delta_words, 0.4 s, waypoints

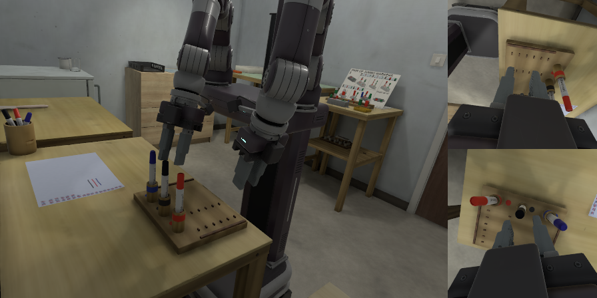R -95 258 604, -14 95 -28, -89 0 45, 34. L 74 265 538, -16 97 21, -81 -1 -59, 28. Base. Camera 1155, 4 35 94, 99 -10 0

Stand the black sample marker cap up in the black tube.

R right 29 up 31 away 56 tipaway 0 L right 0 tipaway 0 B500500500
